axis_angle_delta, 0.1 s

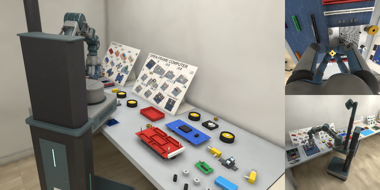R 525 256 70, 0 0 -100, 10 -99 0, 14, tips 0 -16 156, 16 0 156, 0 17 156, -18 0 156. Base. Camera -762 -521 558, 88 27 -39, 32 -95 5

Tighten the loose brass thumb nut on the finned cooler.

position: -0.1 -0.1 0.1; rotation: 0.00 0.00 -1.00 29.3; gripper: 0.1; thumb: 0.0 1.6 -0.9; index: -2.4 0.0 -1.5; middle: 0.0 -2.4 -1.5; ring: 2.5 0.0 -1.5
base: 0.0 0.0 0.0
